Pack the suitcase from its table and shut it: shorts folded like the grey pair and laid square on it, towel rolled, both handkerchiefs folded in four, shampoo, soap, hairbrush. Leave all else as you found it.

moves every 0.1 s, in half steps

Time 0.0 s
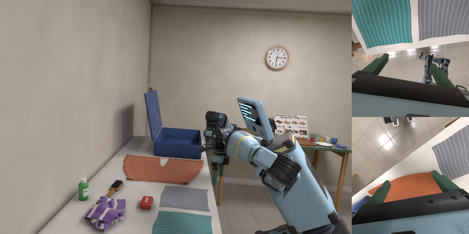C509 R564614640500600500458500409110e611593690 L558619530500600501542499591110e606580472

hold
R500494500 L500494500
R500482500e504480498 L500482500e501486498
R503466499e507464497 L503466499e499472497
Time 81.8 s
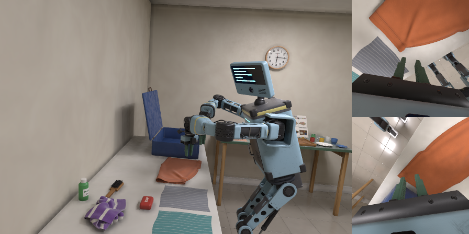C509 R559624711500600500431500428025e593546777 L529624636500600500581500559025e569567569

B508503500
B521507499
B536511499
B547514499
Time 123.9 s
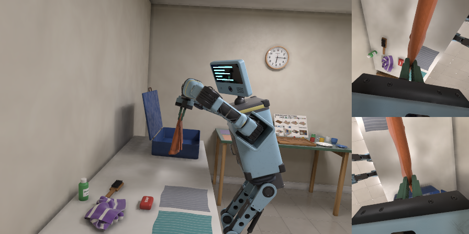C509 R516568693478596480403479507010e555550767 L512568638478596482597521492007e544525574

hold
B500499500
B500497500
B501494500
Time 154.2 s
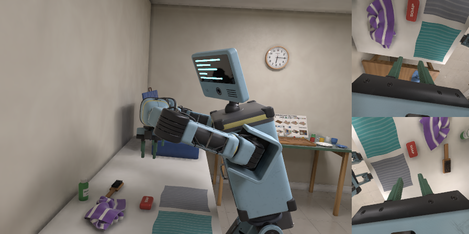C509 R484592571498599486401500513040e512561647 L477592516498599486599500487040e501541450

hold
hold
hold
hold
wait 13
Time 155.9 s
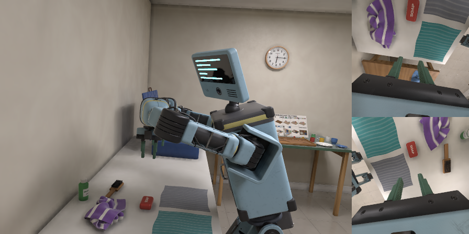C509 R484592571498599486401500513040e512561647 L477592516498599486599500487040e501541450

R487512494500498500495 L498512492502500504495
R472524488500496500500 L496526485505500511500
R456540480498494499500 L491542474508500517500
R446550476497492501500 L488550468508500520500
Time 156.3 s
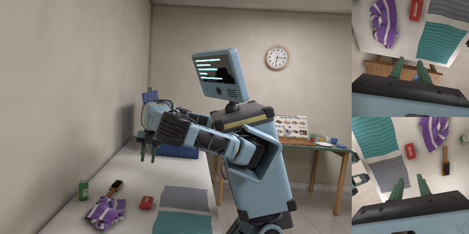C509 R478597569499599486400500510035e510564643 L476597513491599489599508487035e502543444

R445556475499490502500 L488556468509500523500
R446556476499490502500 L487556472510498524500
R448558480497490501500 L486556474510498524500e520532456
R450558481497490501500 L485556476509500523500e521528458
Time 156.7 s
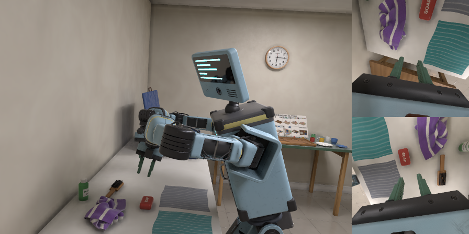C509 R466609563500599484400501502035e507570636 L473609507474597497596526489035e506551434

R455560482499492502500 L485558480509500523500
R459560482499492502500 L483558482509500523500
R461560486498492503500 L482558483508500524500
R463560487499492504500 L480558487507500526500
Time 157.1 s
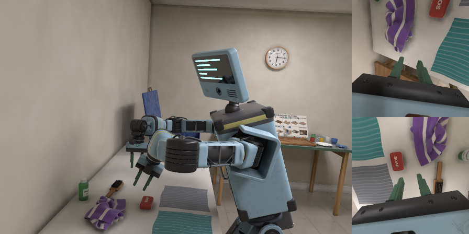C509 R457622559501599483400500496035e505576629 L469622503458590503590543491035e510559427

R465562488499492504500 L478558490504500527500
R466562489499494504500 L472558491501500527500
R470566492501494506500 L467558492501500527500
R471564490501494506500 L464558493503500528500e499542502
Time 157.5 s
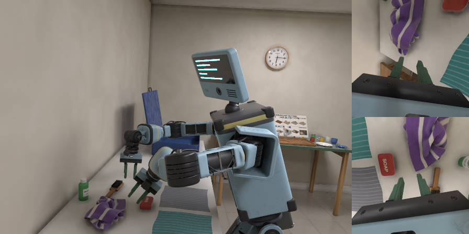C509 R449636557499599483401497490035e504582622 L463635501440580505580560492035e510569425

R472566491501494506500 L463560494503500528500
R476564493501494506500 L462556496501500527500
R483554496501494503500 L468546498502500523500
R489538498501496503500 L477534502502500516500
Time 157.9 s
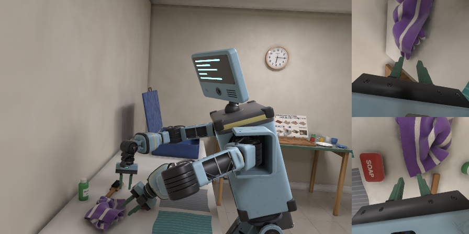C509 R444649555497599483401494485035e504588615 L455647501426567507567574494035e510579427

R494520498 L487516501502500508500
R498506499
hold
hold
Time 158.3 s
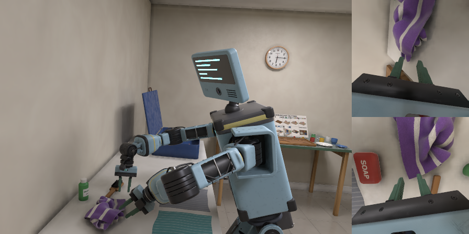C509 R443652555496599484401493485035e504589614 L454649501424564507564576494035e510581428

R500508500 L496506499498500503493
R498516499 L490514501498500506500
R498526499 L483522501502500508500
R498530499 L477524502502500511500
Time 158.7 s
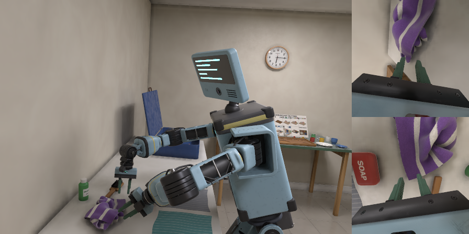C509 R443655555496599484401493485035e504591613 L452652501421561507561579494028e509583429

R498534499 L474524502501500513500
R498532496 L476524503501500513500
R499526497 L483522501501500510500
R500518500 L487516501500500507500e495510511
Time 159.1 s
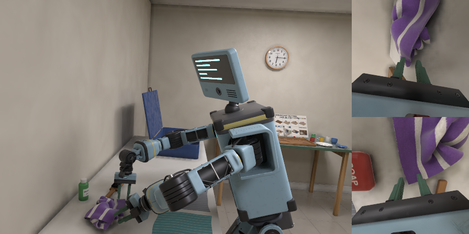C509 R443662554496599484401494485035e505594610 L447657501416554508554584495028e509589431

R500510500
hold
hold
hold
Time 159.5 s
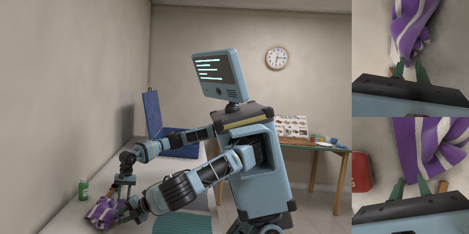C509 R443663554496599483401493485035e505594609 L446658502416553508553585495028e508589432

R500502500 L496502499
R500504500 L493504500
R500508500 L489508502
R500510500 L484510502
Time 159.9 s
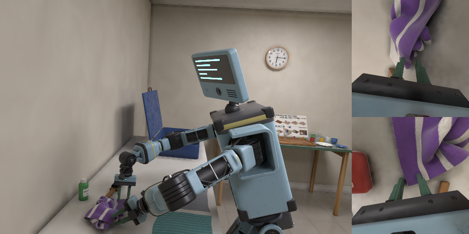C509 R443664555496599484401493485035e505595609 L444659502416553508553585495028e508589433

R500510500 L483510501
R500510500 L486510500
R500510500 L490508501
L492506502
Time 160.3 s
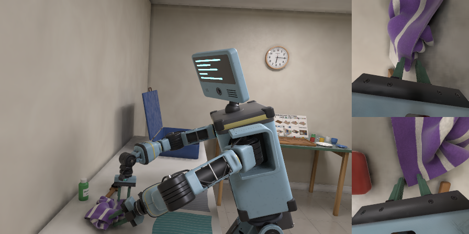C509 R443665554496599484401493485035e506595608 L441661502416553508553585495028e507590435

R500512500
L497502501
hold
hold
R500510500500500500485 L497500501500500500492
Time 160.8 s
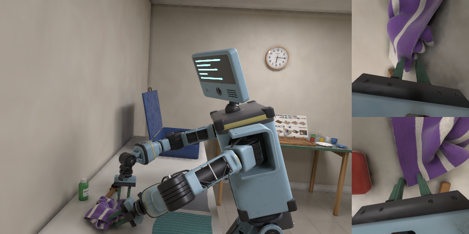C509 R443665554496599484401494485035e505595608 L441661502416553508553585495028e507591435

R498510499 L496498499
R496510499 L494498501
R499508502 L496498499
R497508501 L496500499
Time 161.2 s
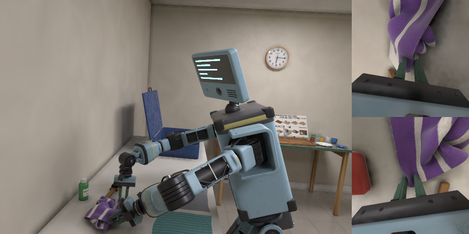C509 R442665554496599484401493485020e505595608 L440661502416553508553585495020e507591435

L496500499
hold
L497500501
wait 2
R499508502500500500490 L500500500500500500490
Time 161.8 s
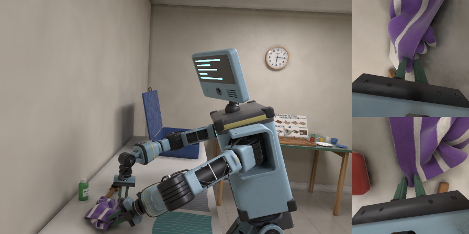C509 R442665554496599484401493485020e505595607 L440661502416553508553585495020e507591435

R497508501500500500490 L498500499500500500490
R497508501499500497493 L497500501500500500492
L497498501500500500495
R497508501500500500500
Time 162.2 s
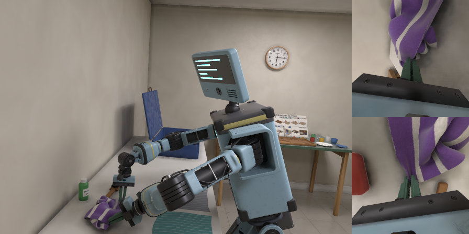C509 R441665554496599483401493485006e505595606 L440660502416553508553585495003e507590435

hold
hold
hold
R500496500501502503500 L498492499
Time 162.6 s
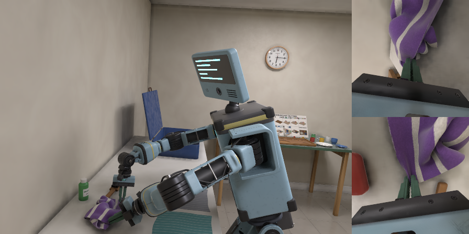C509 R441665554495599484401493485006e505595606 L440660502416553508553585495003e507590435

R500480500503504507500 L497480498
R500460500504506512500 L496468499
R502446501504508515500 L496460499e498472492
R503440499506510516500 L495456497e498468492
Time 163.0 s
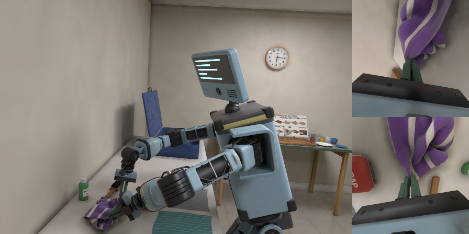C509 R441657554487598487402485489006e505591613 L439654502416553508553585495003e507587433

R500438500506510516500 L493452496e501468488
R498442499506510516500 L493452496e502472489
R497442501505510518500 L495450497501500498500e502470489
R497440498502508518500 L494448498
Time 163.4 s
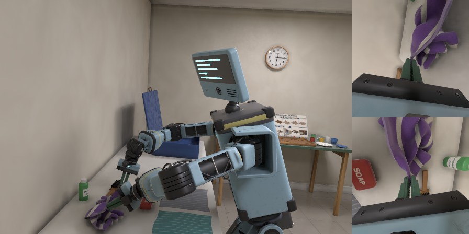C509 R441642554471595493404471496006e504584618 L437641501416553508553584495003e507580431

R497442498502508518500 L494448498
R495440497503506517500 L492444497499500497500
R497440498503506517500 L491444496
R496440499502508518500 L491442496499500497500
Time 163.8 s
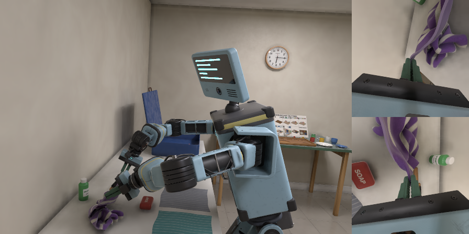C509 R440629554458591497409458500006e503577621 L436629500417555508555584495003e508573428

R496440499504508519500 L494440498e503460492
R495440497504508519500 L494440498501500498500e504460493
R495440497502508518500 L493440496e506464494
R495438497502506518500 L493438496499500497500
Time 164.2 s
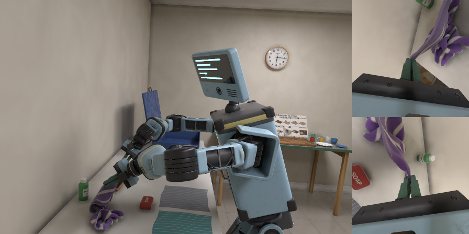C509 R439617553447585501415447504006e503571622 L434617499417555508555583495003e509565427

R496442499503506517500 L497440498
R496438499503506517500 L497438498499500497500
R498440499503506517500 L498442499
R499440497501504513500 L498442499
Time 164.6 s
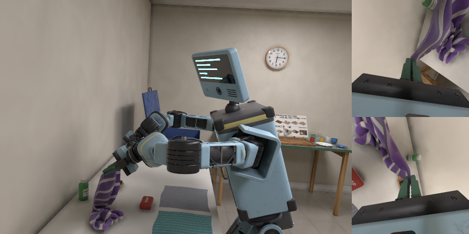C509 R439603553436576506424435507006e503565622 L434603499418557507557582494003e511558426

R498440499502502508500 L499442497
R498442499501500506500 L499440497e508466498
R499442497501500506500 L499442497
R500442500500500507500 L500442500
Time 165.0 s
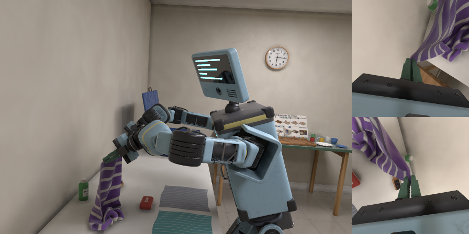C509 R439589553432573506427432507006e503558621 L434590498418557507557582494003e513551425

R498440499500500507500 L499440497
R498440499501500506500 L498440499501500498500
R499442497501500506500 L499442497
R500442500500500507500 L500442500e506472502
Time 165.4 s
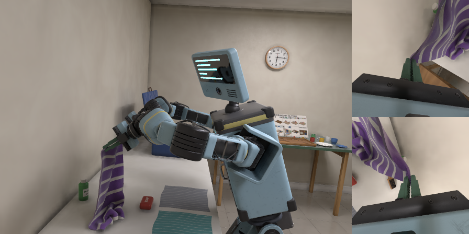C509 R438577552429570506431428506006e504552621 L434577498419558507558582495003e514546425

R500440500500500507500 L501440498e506472502
R500440500500500507500e504482498 L500440500e508474503
R499440497501500506500e506468492 L498442499e505474503
R499444497501500506500 L499444497500500500500e508478503
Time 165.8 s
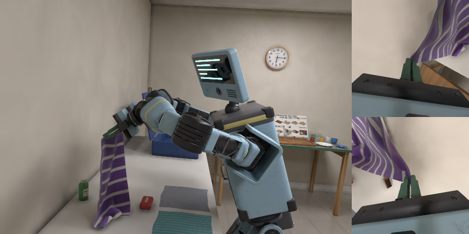C509 R438566552426567507433426506006e505546620 L434566498419558507558581494003e516541426

R499434497502500508500 L501434498e507472507
R500444500501500506500 L501444498
R500438500500500507500 L500438500
R499444502500502507500 L498444499
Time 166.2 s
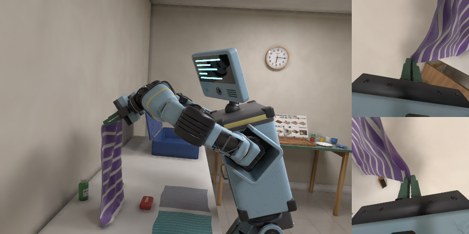C509 R438551552422562507438422506006e507539618 L434550497419558507557582495003e517535427

R500440500500500507500 L498440499
R501438498500500507500 L500440500
R501442498500500507500 L502442501
R500454500501500506500 L500452500e505478511
